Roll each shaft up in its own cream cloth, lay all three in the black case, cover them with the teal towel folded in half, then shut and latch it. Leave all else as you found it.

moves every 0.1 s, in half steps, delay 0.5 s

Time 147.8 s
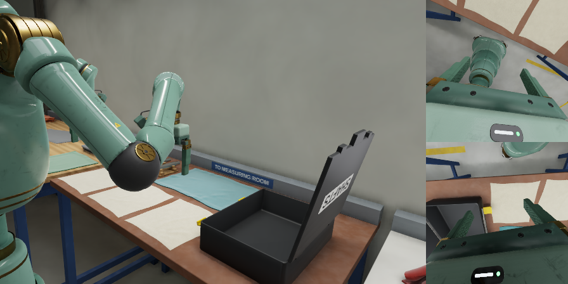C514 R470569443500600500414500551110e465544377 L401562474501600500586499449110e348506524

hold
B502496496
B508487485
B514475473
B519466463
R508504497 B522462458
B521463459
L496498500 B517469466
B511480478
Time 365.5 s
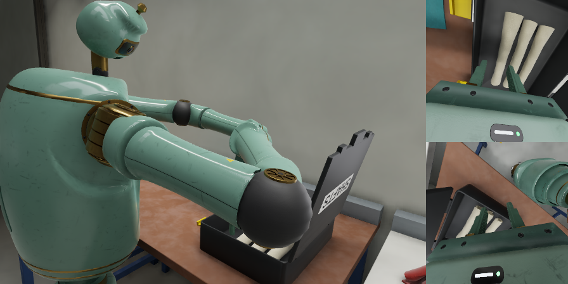C514 R521592405500600500401500488042e519540332 L535599466508600495575491435044e473538511

R486504601505526498500 L494500598508500502500
R486504601505526498500 L496506599507500499500
R487504599505526498500 L498512596507502499500
R487504599505526498503e504508597 L499520594505502498503
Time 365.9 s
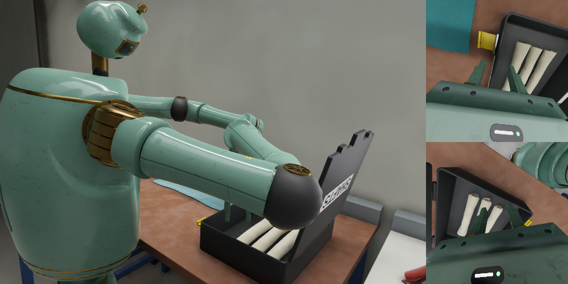C514 R519593423501600502400501503042e528543348 L534598486507600501575495434048e469536522

R487504599505524498500 L501524595506502497500
R486506601505524498500 L502526596506502497500
R486508601505524498500 L501528593505502496500
R486510601506524497500 L502528591505502496500
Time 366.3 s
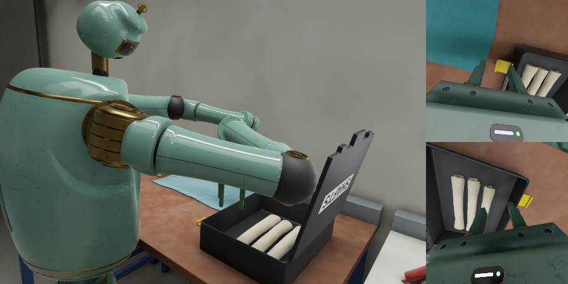C514 R516594444503600504402502522046e534544370 L534599507507600506576499435048e464536531

R485512598508524497500e472514585 L501526581505504496500
R485514598508524497500e467518582 L501520568
R485516598508524497500 L501514550504502497500
R487518599509522496500 L501508532
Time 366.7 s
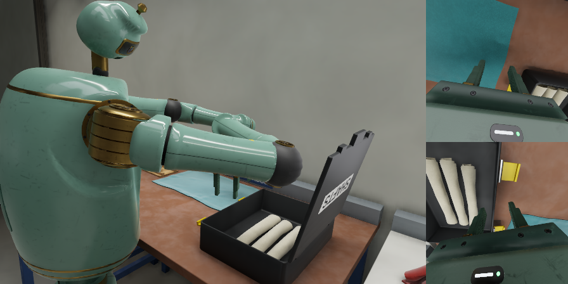C514 R513596466505600506408502539049e534544391 L534604527509599510574500433051e459540536

R487518595509520496500 L501504516
R485520585508518497500
R486526574507514499500
R488528562505508498500
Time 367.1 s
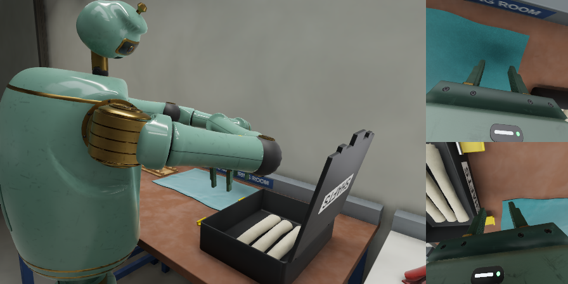C514 R510599486508599508416502555049e529546411 L534610544511599511573500432051e457544538

R489528548
R491526534
R495520522503500499500
R498512512
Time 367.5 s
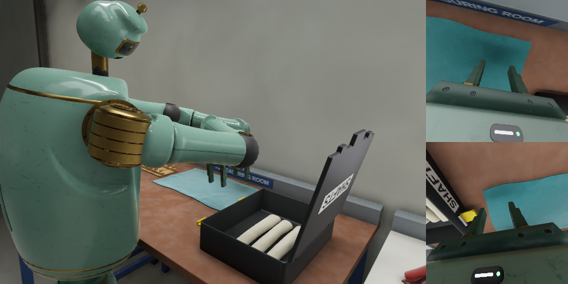C514 R507603506511599511425501566049e518548428 L535611547512599512573500432051e457545538

R499506506
R499502502
hold
hold
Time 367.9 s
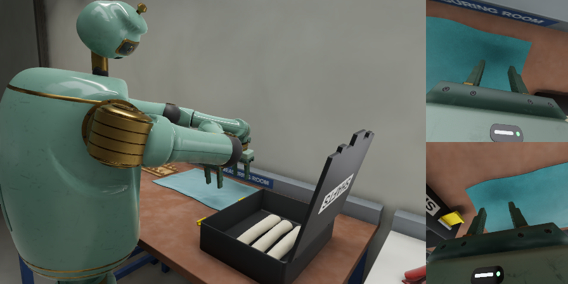C514 R505609515512599512427501568049e509551437 L535611547512599512573500432051e457545538

B500501500
B498507502
B495517505
L494498503501500498500 B492527508
B490535510
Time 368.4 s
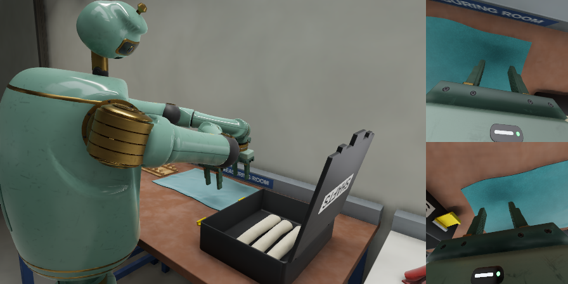C514 R505610516512598512427500568049e507551438 L535611547512599512573500432051e457545538

B489538511
B490536510
B492530508
B495519505
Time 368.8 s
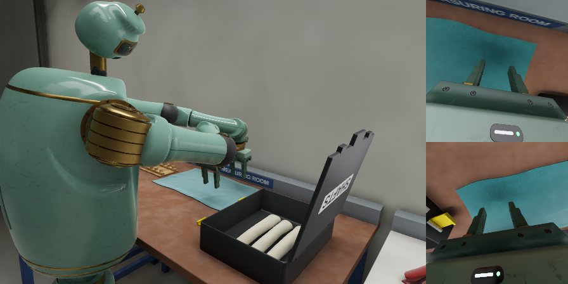C514 R501610520512598513426500567049e505552441 L530611551511599513574500432051e453545541

hold
hold
hold
hold
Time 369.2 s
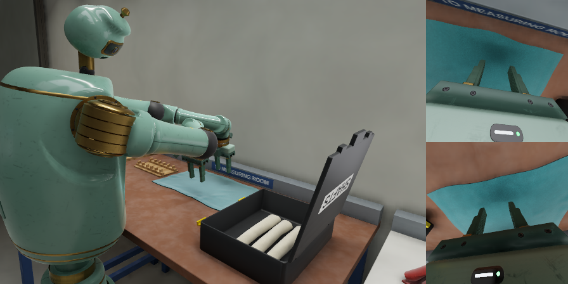C514 R486610535512598513424501565049e493552455 L515610566512598513576500434051e438545554

hold
hold
hold
R500506500 L500504500
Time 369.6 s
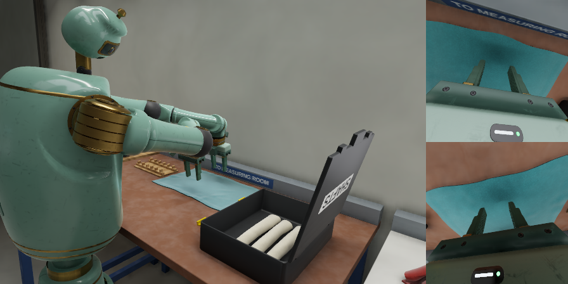C514 R484610537512598513424500565049e489552459 L512610569512598513576500435051e434545557

R499514502 L502512501
R501526503 L504526500
R505534503 L505534498
R505540503 L504536500
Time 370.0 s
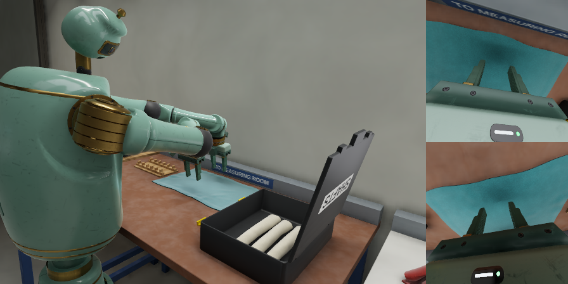C514 R484610537512598513424500565049e489552459 L512610569512598513576500435051e434545558

R504538505 L505534503
R503532504502500501500 L505530503
R501524503 L504524502
R502516501 L500516500
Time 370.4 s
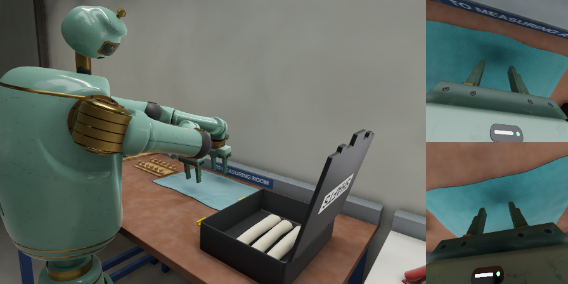C514 R484614538512598513424501565049e488553459 L512615569511598513576500435051e435546556

R499510502 L500508500
R499504502 L500502500
hold
hold
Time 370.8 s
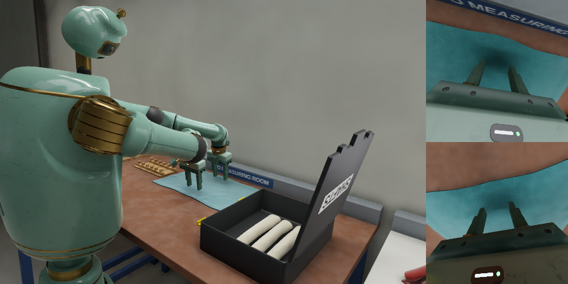C514 R485622539511599513424500565049e485557460 L514622570511598513576500435051e437550552

hold
hold
hold
hold
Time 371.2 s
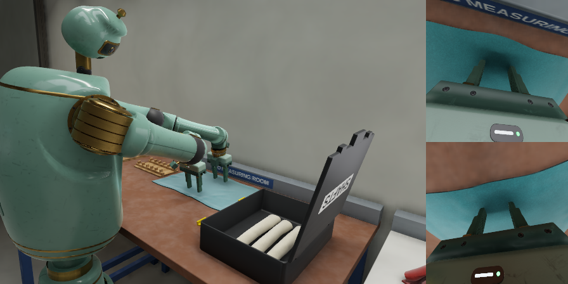C514 R485624539511598513424500565049e484558460 L514624570511598513576500435051e438552550

hold
R500500500 L500500500
R500502500 L500504500
R500504500 L500506500
R500506500 L500506500
R499506502 L500506500
R499504502 L500506500
R500504500 L500504500500500500497
R500506500 L500504500500500500496
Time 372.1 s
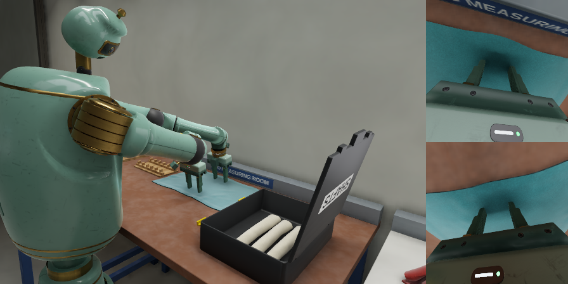C514 R485625539511598513424500565049e484558461 L514624570511598513576500435051e438552550

R500506500 L500506500
R500506500 L500504500500500500503
hold
R500506500 L500506500
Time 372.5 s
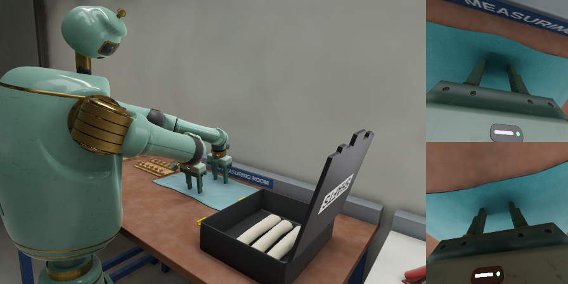C514 R486626539511598513424500565049e483559461 L514625570511598513576500435049e439553549

R500506500500500500495 L500506500500500500494
hold
hold
hold
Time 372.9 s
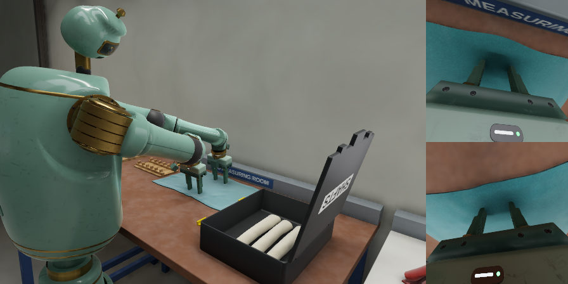C514 R486626539511598513424500565049e482559461 L514626570512598513576500435050e439553548

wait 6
R500508500
hold
R500506500
L500508500
hold
L500506500
hold
hold
hold
hold
hold
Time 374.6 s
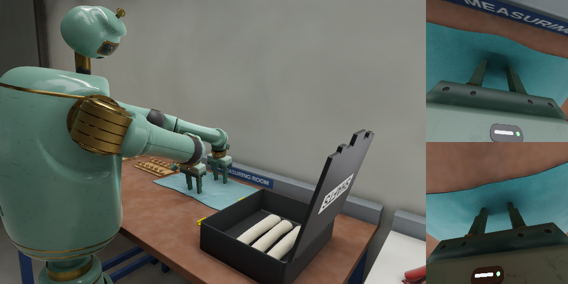C514 R485626540511598513424500565044e482559461 L514626570512598513576500435044e439553548

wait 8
R500508500
hold
R500506500
hold
hold
hold
hold
hold
R500508500
hold
R500506500
hold
hold
hold
hold
hold
R500508500
hold
R500506500 L499508502
hold
hold
R500508500500500500493 L500506500502498501494
hold
L500506500500500500500
R501506498
R500506500499500502494 L500508500500500500494
hold
L499506502
hold
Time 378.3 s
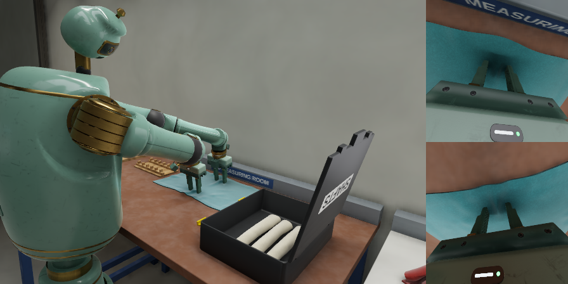C514 R485626540512598514424500565037e482559461 L514626570511598514576500435038e440553548

hold
hold
R501508498
hold
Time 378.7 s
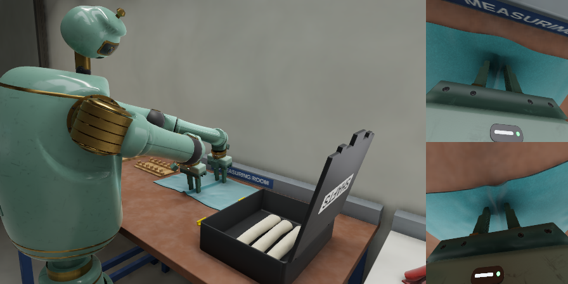C514 R485626540511598513424500565031e482559461 L514626570511598513576500435032e439553548

hold
R500506500
hold
hold
R500508500 L500508500
hold
L500506500
R500506500
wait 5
R500508500
hold
R501506498
L500508500
hold
R500508500
L499506502
hold
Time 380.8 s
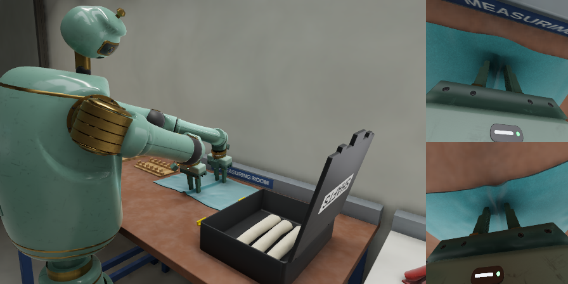C514 R485626540511598513424500565031e482559461 L514626570511598514576500435032e439553548

hold
R501506498
hold
hold
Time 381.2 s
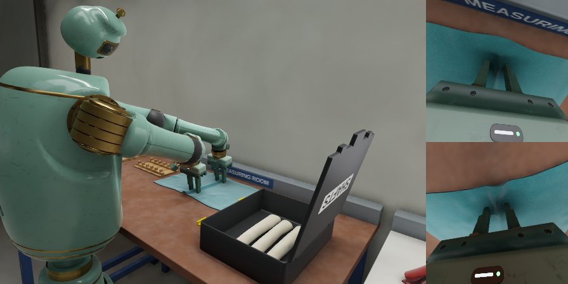C514 R485626540511598513424500565031e482559461 L514626570511598514576500435032e439553548

hold
R500508500
hold
L500508500
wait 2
R500506500
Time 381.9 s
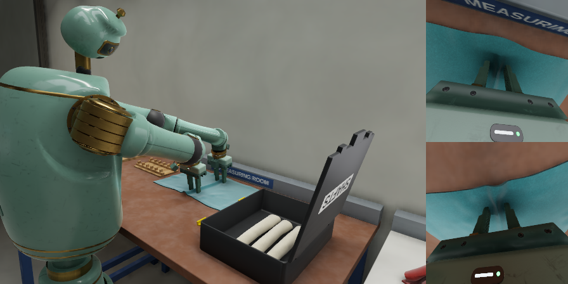C514 R485626540511598513424500565031e482559461 L514626570512598513576500435032e439553548

L500506500
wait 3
R500508500
hold
R501506498
hold
hold
R500508500
R500508500500500500494 L499508502500500500493
hold
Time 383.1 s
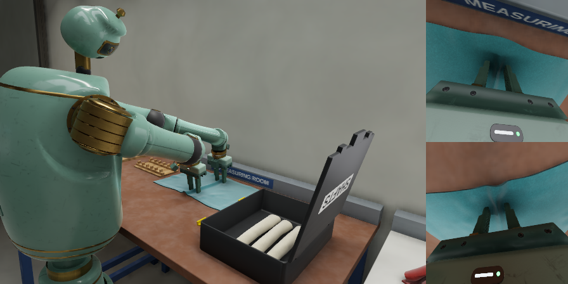C514 R485626540511598513424500564031e482559461 L514626570511598514576500435032e439553548

L500506500
R501506498
R501506498500502500494 L500506500500500500494
hold
R500508500
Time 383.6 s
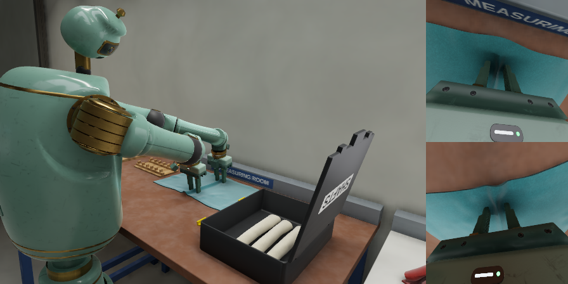C514 R485626540511598513424500564026e482559461 L514626570512598514576500435025e439553548

hold
R501506498500500500494 L499508502500500500494
hold
hold
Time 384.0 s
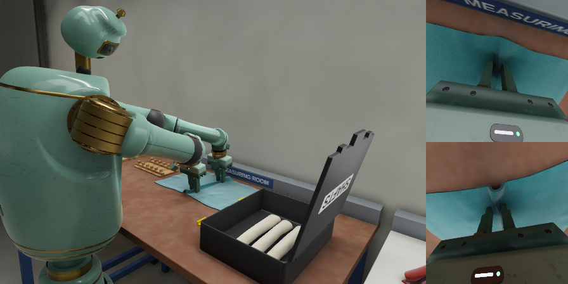C514 R485626540512598514424500565020e482559461 L514626570512598513576500435020e439553548

R500508500 L497506501
R500508500499500502494 L497506501500500500494
hold
hold
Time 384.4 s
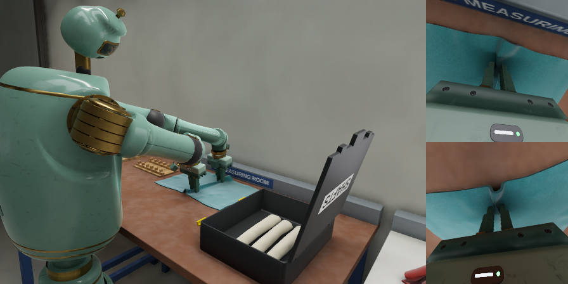C514 R485626540512598514424500565014e482559461 L514626570512598513576500435014e439553548

hold
R501506498 L499508502501500503495
hold
L500506500500500500500
